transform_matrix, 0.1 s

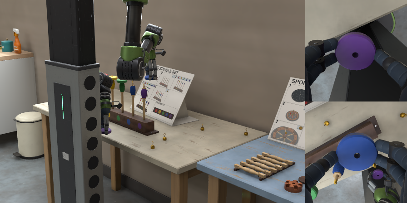R 313 -66 282, 1 -2 -100, -48 -88 2, 49, tips 0 -33 145, 12 34 147, -12 33 146. L 43 -24 52, 1 1 -100, -58 -82 -2, 49, tips 0 33 145, 12 -32 146, -12 -33 146. Base. Camera -1258 -1571 740, 70 66 -26, 69 -73 0
right matrix: 0.879 -0.476 0.007 0.313 -0.476 -0.879 -0.025 -0.066 0.018 0.018 -1.000 0.282; gripper: 0.049; thumb: 0.000 -0.033 0.145; index: 0.012 0.034 0.147; middle: -0.012 0.033 0.146
left matrix: 0.818 -0.576 0.011 0.043 -0.576 -0.818 0.014 -0.024 0.001 -0.018 -1.000 0.052; gripper: 0.049; thumb: 0.000 0.033 0.145; index: 0.012 -0.032 0.146; middle: -0.012 -0.033 0.146
base: 0.000 0.000 0.000

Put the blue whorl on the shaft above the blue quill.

right matrix: 0.932 -0.362 0.001 0.271 -0.362 -0.932 -0.020 -0.016 0.008 0.019 -1.000 0.293; gripper: 0.035; thumb: 0.000 -0.019 0.141; index: 0.012 0.020 0.144; middle: -0.012 0.021 0.144
left matrix: 0.818 -0.576 0.010 0.043 -0.576 -0.818 0.015 -0.024 0.000 -0.018 -1.000 0.052; gripper: 0.034; thumb: 0.000 0.019 0.142; index: 0.012 -0.021 0.144; middle: -0.012 -0.019 0.143
